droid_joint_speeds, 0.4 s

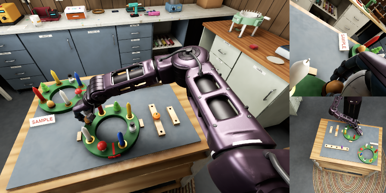R joints 94 19 -109 96 75 -38 28, 500 84 943, 0 0 -100, 52 85 0, 19, tips 12 23 104, 20 53 105, 5 56 106, -8 36 47, -18 35 42. Torso joints 674. Base. Head -20 46. Camera 127 -28 1400, 65 -23 -72, -33 -94 0

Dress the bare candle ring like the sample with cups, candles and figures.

[-0.03, -0.01, -0.01, -0.01, -0.04, 0.01, 0.01, 0.96, 0.000, 0.000, 0.000, 0.000, 0.000, 0.000, 0.000, 0.000, 0.000, 0.000, 0.000, 0.000, 0.000, 0.000, 0.000, 0.000, 0.000, 0.000, 0.000, 0.00, 0.00]
